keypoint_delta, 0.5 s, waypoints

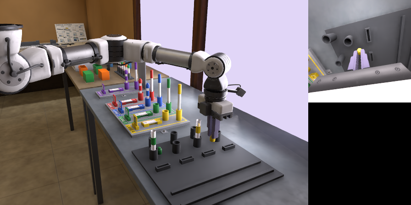R 186 383 702, 3 100 1, 45 0 -90, 9. Base. Camera 1239, 0 36 93, 100 1 0

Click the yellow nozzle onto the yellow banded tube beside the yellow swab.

R437415484562488523554488539
